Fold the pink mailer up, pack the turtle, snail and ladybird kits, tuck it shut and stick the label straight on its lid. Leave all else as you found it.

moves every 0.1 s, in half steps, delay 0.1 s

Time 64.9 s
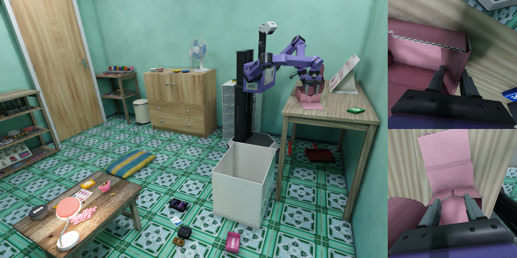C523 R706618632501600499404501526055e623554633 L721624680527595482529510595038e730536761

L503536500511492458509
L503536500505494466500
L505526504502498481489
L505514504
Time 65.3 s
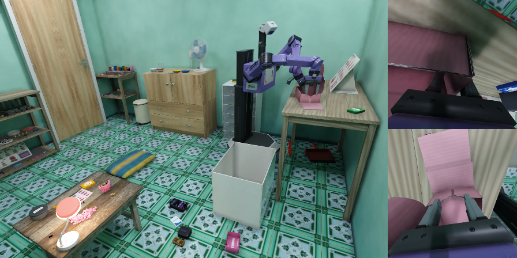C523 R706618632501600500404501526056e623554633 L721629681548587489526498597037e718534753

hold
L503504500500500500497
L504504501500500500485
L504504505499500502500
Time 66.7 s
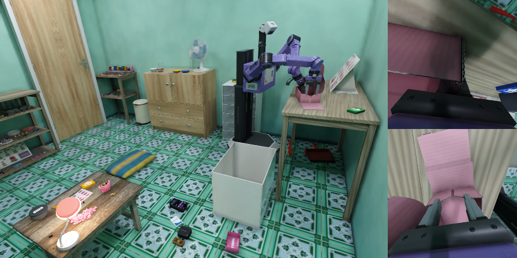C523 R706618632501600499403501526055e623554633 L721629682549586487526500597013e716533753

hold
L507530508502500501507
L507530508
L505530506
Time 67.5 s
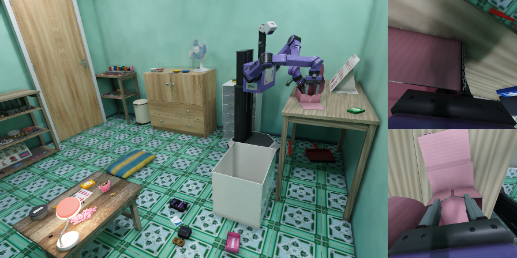C523 R706618632501600499403501526055e623554633 L721632682547587487526500597014e717534752

L508528506501502496510
L509526504501502496503
L508524503499502494497
L509524502
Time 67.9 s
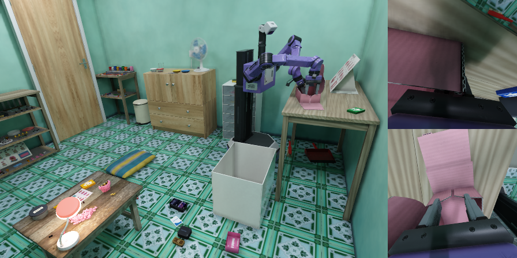C523 R706618632501600499403501526055e623554633 L721632682546588488526499597018e718534752

hold
L509524502498502493497
hold
hold
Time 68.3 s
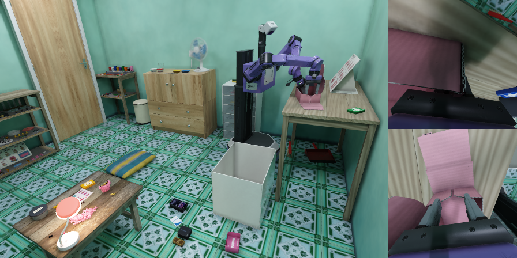C523 R706618632501600499403501526055e623554633 L721632682546588488525500597018e718534752

hold
hold
R498488489503508502497 L510520503
R496458479503520502492 L510516503
R490454453502548501500
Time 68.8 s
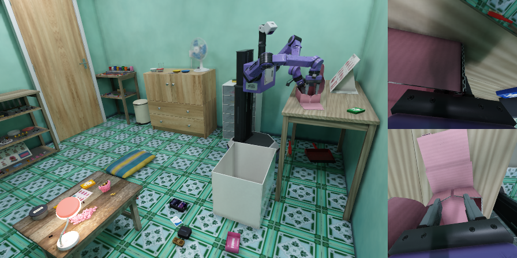C523 R705617631500600500404500528047e623554633 L721633683546588488525500597018e718534752

R486462432500574500492e488480509 L510514500
R483488417500592500500e491488506
R481504406499600502492e496494502
R479508404499602502500e500494503
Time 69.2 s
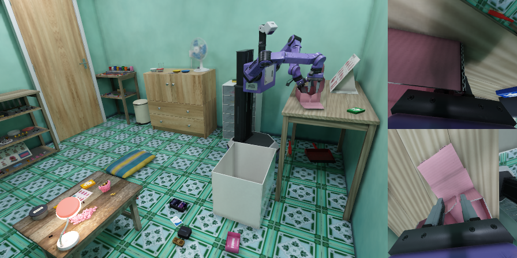C523 R703612623500600500418500557039e621551635 L721632683546588487526500597018e718534753

R479508404499604502492e505496504
R481510406500604500500e510498503
R481512406500604500492e515500504
R481522403499604502500e520506500 L507518500501502496500
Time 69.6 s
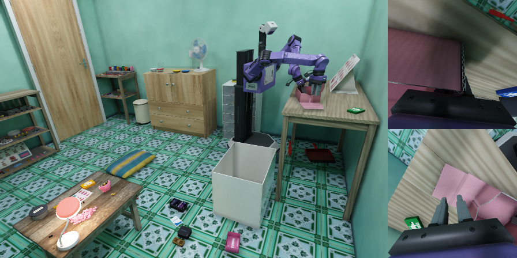C523 R699613606500600501469499595015e622550636 L721632683547587487526500597018e717534753

R480538407499600502494
R485570426499578502500
R490594447497550500497
R496584472498526499500
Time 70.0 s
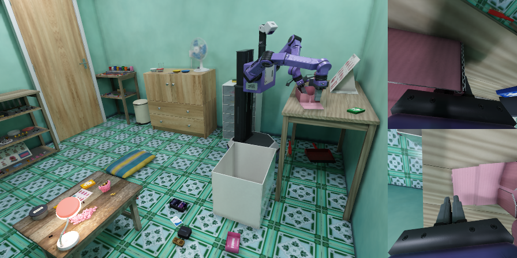C523 R696619593500600501519499598001e625552635 L721632683547588487526500597018e718534753

R498552486498510499497
hold
hold
R503504500
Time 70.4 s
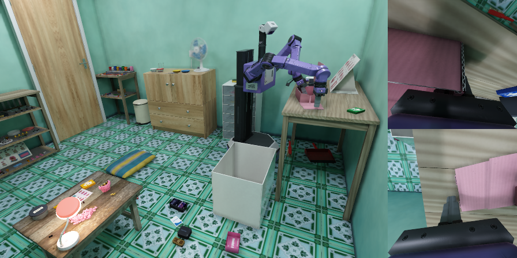C523 R695628590500600500526500596000e626555633 L721632683547588487526500596018e718534753

hold
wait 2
R502502501
R500502503
hold
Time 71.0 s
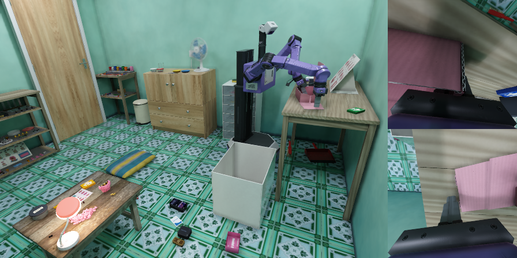C523 R695628590500600500526500597000e626555633 L721632683546588487526500596018e718534753

hold
hold
R503526502
R504548505502502501500
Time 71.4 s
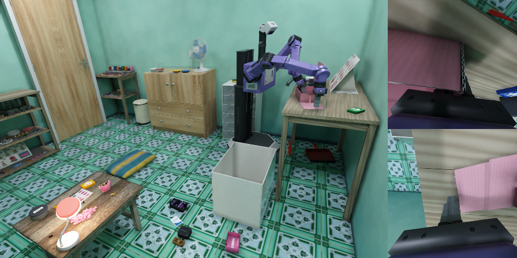C523 R695628591500600500526500597000e626554633 L721632683546588487526500596018e718534753

R504554505
R505544504
R505526504
R504514508e498506496
